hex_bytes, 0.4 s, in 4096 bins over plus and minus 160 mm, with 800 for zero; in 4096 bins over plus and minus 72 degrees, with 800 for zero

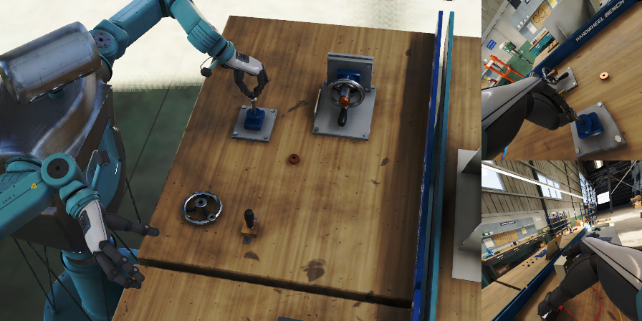R -245 1066 723, 84 49 -21, -14 -18 -97, 96, tips 15 -12 123, 21 106 124, 4 106 125. L -63 1371 1459, 4 100 -1, -100 4 -2, 8, tips 16 -37 124, 21 -59 125, 4 -59 125. Base. Camera 1507, -5 75 66, 100 7 0

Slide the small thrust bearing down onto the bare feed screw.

800800800800800800000800800800800800800800800800803803893800800800E847ED80D80A8008008008107FF80E800800800
